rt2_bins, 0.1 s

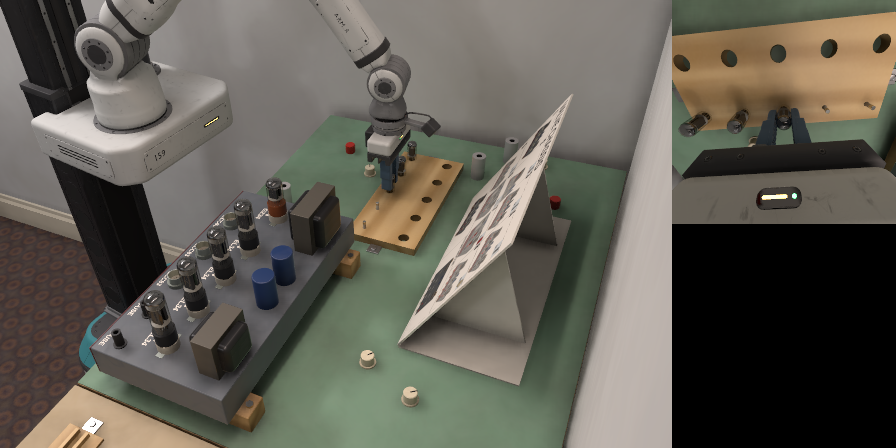R 586 181 44, 0 0 -100, 15 -99 0, 19. Base. Camera 1132 -745 795, -47 63 -62, 83 56 -6

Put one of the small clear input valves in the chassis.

0 128 127 135 128 128 128 254 128 128 128
